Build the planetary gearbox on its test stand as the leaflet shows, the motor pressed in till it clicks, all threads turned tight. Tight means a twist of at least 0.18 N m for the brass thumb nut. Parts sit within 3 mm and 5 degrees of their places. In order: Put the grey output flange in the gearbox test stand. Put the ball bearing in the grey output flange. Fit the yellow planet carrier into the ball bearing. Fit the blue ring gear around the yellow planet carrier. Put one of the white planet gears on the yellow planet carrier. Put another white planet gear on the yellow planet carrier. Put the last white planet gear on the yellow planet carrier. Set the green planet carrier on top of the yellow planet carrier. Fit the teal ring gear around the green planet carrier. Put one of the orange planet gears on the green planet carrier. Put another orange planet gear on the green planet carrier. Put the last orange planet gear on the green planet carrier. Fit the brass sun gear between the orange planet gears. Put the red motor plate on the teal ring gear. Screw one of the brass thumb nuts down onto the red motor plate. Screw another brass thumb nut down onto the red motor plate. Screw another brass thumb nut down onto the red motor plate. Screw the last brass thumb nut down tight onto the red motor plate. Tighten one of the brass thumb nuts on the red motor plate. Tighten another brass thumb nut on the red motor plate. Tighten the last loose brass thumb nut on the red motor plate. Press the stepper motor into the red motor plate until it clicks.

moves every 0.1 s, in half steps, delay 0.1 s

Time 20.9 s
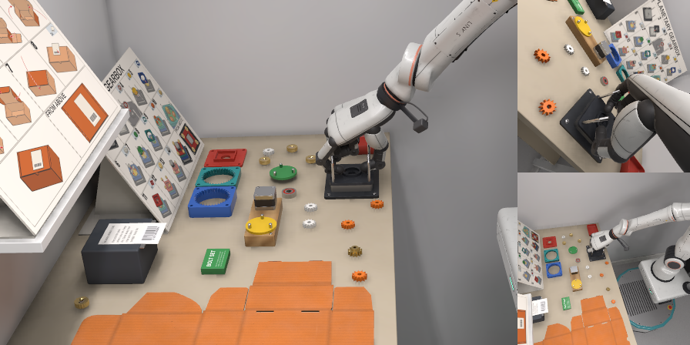C526 R534708670497595531400498496019t524540655i524595657m509564589r486561579l468559572e627579603

R500500500t500507497i501493497
Rt500505498i501495498
Rt500502500i500498500
Rt500499500i500501500
Ri500502500
Rt500498500i500503500
Rt499497500i499503500m500500501r500500501l500500501
Rt499494500i499504500m500499507r500499502l500499502
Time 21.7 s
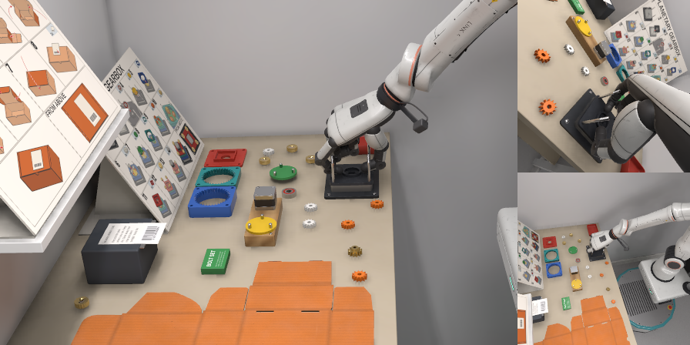C526 R534709670497595531400498496021t524538655i524597657m509564589r486561579l469560572e627579603

Rm500499508r500497509l501497507
Rm500500508r500498505l501497509
Rm500500508r500498509l501499505
Rm500499507r500498507l500500504
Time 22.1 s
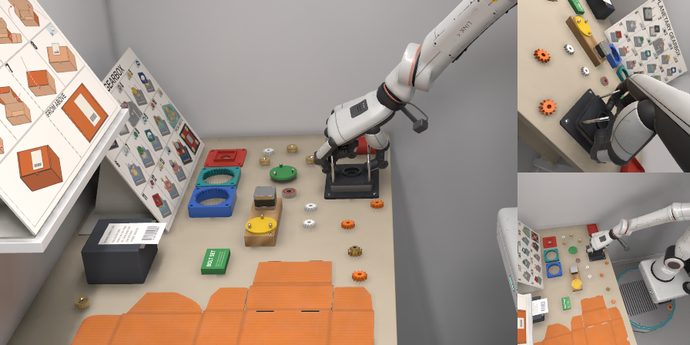C526 R534709670497595531400498496028t523533655i523601657m509563598r486559586l469557580e627579603

Rm500499506
Rr500500503
Rm500500502r500500501l501500502
Rl501499501
Rl501499501
Rl501499501
